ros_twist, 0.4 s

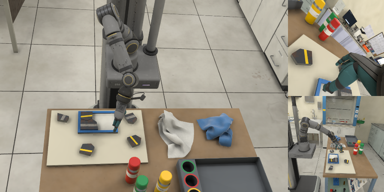R 507 -67 88, 3 -8 -100, 91 -41 7, 43, tips 13 1 105, 12 77 105, 5 36 62. Base. Camera 1385 -203 1302, -65 17 -75, 10 99 13

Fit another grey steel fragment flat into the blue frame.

twist: {linear: {x: 0.051, y: 0.159, z: -0.008}, angular: {x: -0.61, y: 0.14, z: 1.36}}
gripper: {position: 0.043}
thumb: {thumb_x: 0.000, thumb_y: 0.000, thumb_z: 0.000}
index: {index_x: 0.000, index_y: 0.000, index_z: 0.000}
middle: {middle_x: 0.000, middle_y: 0.000, middle_z: 0.000}
cmd_vel: {linear: {x: 0.000, y: 0.000}, angular: {z: 0.000}}
